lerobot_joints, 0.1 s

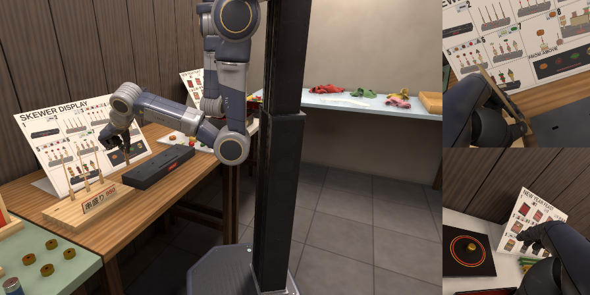R joints 98 3 26 120 45 -87 -47, 41 -560 253, 15 -31 -94, 40 -85 34, 96, tips 15 -12 123, 21 106 124, 4 106 125, -13 107 122, -28 104 102. L joints -9 5 -7 104 24 -76 -7, 409 9 149, -17 -26 -95, -86 51 1, 0, tips 15 -40 124, 17 -54 126, 6 -45 63, -10 -43 56, -22 -42 50. Torso joints 690. Base. Camera 200 857 497, -12 -91 -39, -99 13 -1
{"right_j1.pos": 98.4, "right_j2.pos": 2.6, "right_j3.pos": 25.7, "right_j4.pos": 120.5, "right_j5.pos": 45.3, "right_j6.pos": -86.5, "right_j7.pos": -46.6, "right_grip.pos": 100, "right_thumb_x.pos": 15.0, "right_thumb_y.pos": -12.0, "right_thumb_z.pos": 123.1, "right_index_x.pos": 21.1, "right_index_y.pos": 105.7, "right_index_z.pos": 124.2, "right_middle_x.pos": 4.0, "right_middle_y.pos": 106.3, "right_middle_z.pos": 125.3, "right_ring_x.pos": -12.5, "right_ring_y.pos": 106.7, "right_ring_z.pos": 121.6, "right_little_x.pos": -28.1, "right_little_y.pos": 104.4, "right_little_z.pos": 102.2, "left_j1.pos": -9.5, "left_j2.pos": 4.6, "left_j3.pos": -6.6, "left_j4.pos": 103.7, "left_j5.pos": 24.0, "left_j6.pos": -75.6, "left_j7.pos": -7.2, "left_grip.pos": 0, "left_thumb_x.pos": 15.3, "left_thumb_y.pos": -40.4, "left_thumb_z.pos": 124.1, "left_index_x.pos": 16.8, "left_index_y.pos": -54.2, "left_index_z.pos": 125.8, "left_middle_x.pos": 6.4, "left_middle_y.pos": -44.8, "left_middle_z.pos": 62.9, "left_ring_x.pos": -10.1, "left_ring_y.pos": -43.2, "left_ring_z.pos": 55.7, "left_little_x.pos": -22.0, "left_little_y.pos": -42.1, "left_little_z.pos": 50.4, "t1.pos": 689.8, "forward.pos": 0.0, "left.pos": 0.0, "turn_left.pos": 0.0}

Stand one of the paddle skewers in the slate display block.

{"right_j1.pos": 98.4, "right_j2.pos": 2.6, "right_j3.pos": 25.7, "right_j4.pos": 120.4, "right_j5.pos": 45.3, "right_j6.pos": -86.6, "right_j7.pos": -46.6, "right_grip.pos": 100, "right_thumb_x.pos": 14.9, "right_thumb_y.pos": -12.0, "right_thumb_z.pos": 123.1, "right_index_x.pos": 21.1, "right_index_y.pos": 105.6, "right_index_z.pos": 124.3, "right_middle_x.pos": 3.9, "right_middle_y.pos": 106.3, "right_middle_z.pos": 125.3, "right_ring_x.pos": -12.6, "right_ring_y.pos": 106.7, "right_ring_z.pos": 121.6, "right_little_x.pos": -28.2, "right_little_y.pos": 104.3, "right_little_z.pos": 102.2, "left_j1.pos": -15.2, "left_j2.pos": 2.6, "left_j3.pos": -11.4, "left_j4.pos": 105.9, "left_j5.pos": 18.1, "left_j6.pos": -72.3, "left_j7.pos": 2.9, "left_grip.pos": 0, "left_thumb_x.pos": 16.2, "left_thumb_y.pos": -52.0, "left_thumb_z.pos": 120.3, "left_index_x.pos": 18.5, "left_index_y.pos": -42.5, "left_index_z.pos": 121.5, "left_middle_x.pos": 6.3, "left_middle_y.pos": -44.8, "left_middle_z.pos": 62.7, "left_ring_x.pos": -10.2, "left_ring_y.pos": -43.4, "left_ring_z.pos": 55.6, "left_little_x.pos": -21.6, "left_little_y.pos": -42.1, "left_little_z.pos": 50.3, "t1.pos": 689.8, "forward.pos": -0.1, "left.pos": 0.1, "turn_left.pos": 0.0}
